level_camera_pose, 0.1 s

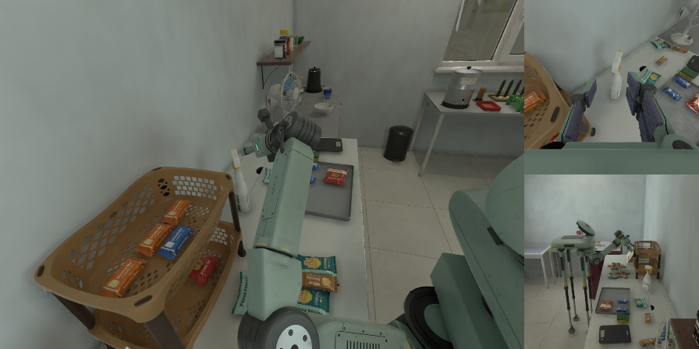R -49 341 637, -45 51 73, 86 2 51, 49. Base. Camera 1627, -4 56 83, 100 7 0
R488585409455551573586502551049 B500500500

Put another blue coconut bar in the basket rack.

R494587416448552568580501561049
